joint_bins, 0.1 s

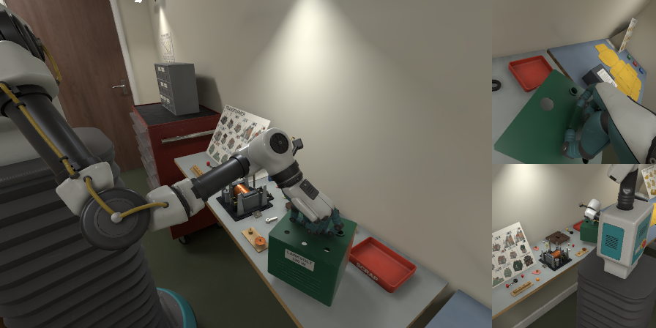R joints 8 37 91 1 -88 76, 424 -543 953, 5 1 -100, 23 -97 0, 24, tips 17 20 107, 16 74 108, 6 45 62, -10 43 56, -22 42 51. Torso joints 455. Base. Camera 46 -756 1333, 58 68 -44, 76 -65 -3

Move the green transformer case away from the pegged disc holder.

133 125 120 124 125 136 25 128 128 128 128 128 128 128 128 128 128 128 128 128 128 128 128 128 128 128
